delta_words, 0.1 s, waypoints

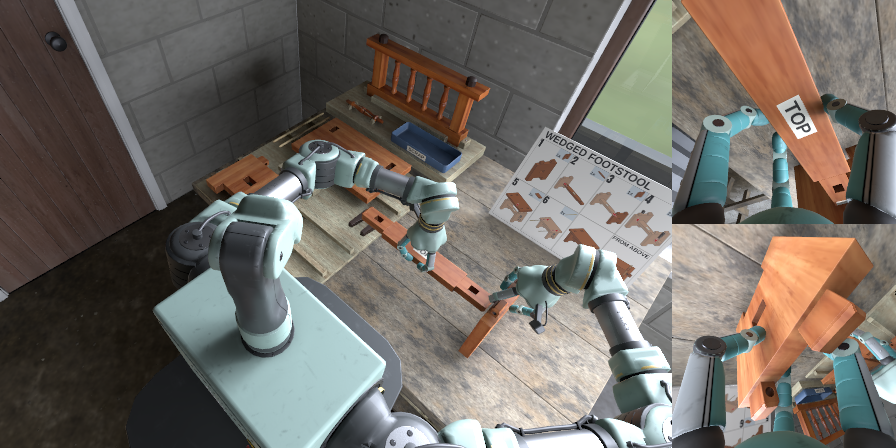R 407 827 457, -26 93 27, -65 -38 66, 39, tips 0 -32 147, 21 13 147, -22 13 147. L 240 886 601, 1 100 2, 70 -3 72, 49, tips 0 52 146, 19 -15 143, -15 -16 143. Base. Camera 1790, 2 78 63, 100 -2 0

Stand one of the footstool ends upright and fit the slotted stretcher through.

R up 1 ccw 1 close 18t500500500i494496499m504497500 L right 9 up 1 near 9 ccw 1 close 15t500462490i500521494m500526493 B500499500
